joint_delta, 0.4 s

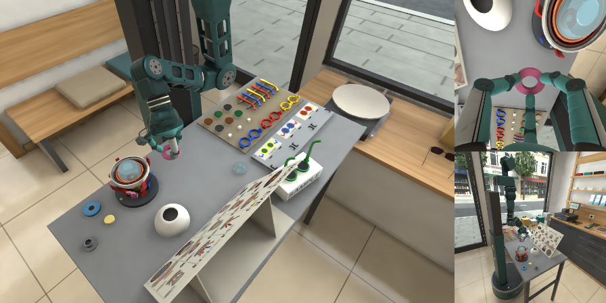R joints 99 -14 136 39 -107 119, 107 -213 146, -4 0 -100, -93 37 4, 40, tips 0 -26 152, 24 14 152, -26 15 153. Torso joints 826. Base. Camera 579 -535 759, -40 52 -75, 78 62 1

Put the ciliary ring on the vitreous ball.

R562629425477524620485t500509497i488493495m512493496 B500500500
